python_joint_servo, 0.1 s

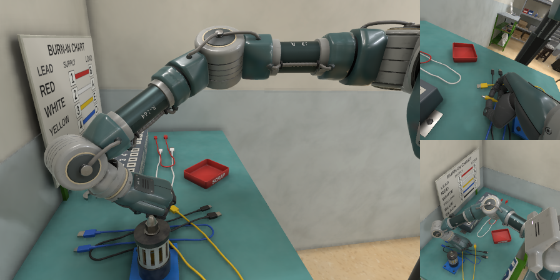R joints 90 17 -122 59 -67 105 39, 535 -184 846, 2 -35 -94, -100 -7 1, 0, tips 18 36 106, 19 54 107, 7 45 63, -10 43 55, -22 42 51. Torso joints 675. Base. Camera 498 245 1194, -17 -91 -39, -99 17 4
arm.servo_j([1.566, 0.305, -2.123, 1.023, -1.170, 1.827, 0.684])
arm.gripper.move(0.000)
arm.move_thumb(0.018, 0.036, 0.106)
arm.move_index(0.019, 0.054, 0.107)
arm.move_middle(0.007, 0.045, 0.063)
arm.move_ring(-0.010, 0.043, 0.055)
arm.move_little(-0.022, 0.042, 0.051)
torso.move(0.675)
base.move(0.000, 0.000, 0.000)

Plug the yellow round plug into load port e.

arm.servo_j([1.564, 0.302, -2.129, 1.019, -1.167, 1.822, 0.682])
arm.gripper.move(0.001)
arm.move_thumb(0.018, 0.042, 0.103)
arm.move_index(0.020, 0.048, 0.104)
arm.move_ring(-0.010, 0.044, 0.055)
arm.move_little(-0.021, 0.042, 0.051)
torso.move(0.690)
